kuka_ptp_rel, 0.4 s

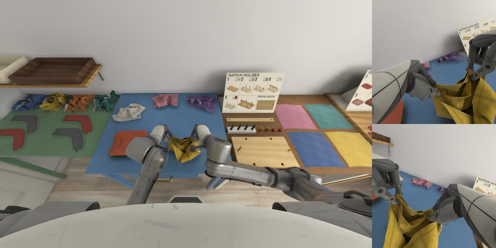R joints 19 35 -68 132 -14 -77 87, 457 -34 947, 17 34 -92, 98 1 19, 0, tips 17 42 136, 18 57 136, 7 49 68, -11 47 60. L joints -10 4 -33 134 -9 -73 34, 456 83 946, 18 -34 -92, -98 -1 -18, 0, tips 17 -43 136, 20 -61 137, 7 -48 68, -11 -47 60. Torso joints 840. Base. Head 0 54. Camera 126 0 1529, 59 0 -81, 0 -100 0

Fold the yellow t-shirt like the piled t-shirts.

R: PTP_REL {A1 7.09, A2 0.05, A3 5.93, A4 -1.82, A5 18.38, A6 -2.80, A7 -1.32}
R: GRIP(0.3)
L: PTP_REL {A1 13.02, A2 5.18, A3 1.73, A4 -3.24, A5 10.16, A6 -12.64, A7 9.46}
L: GRIP(0.3)
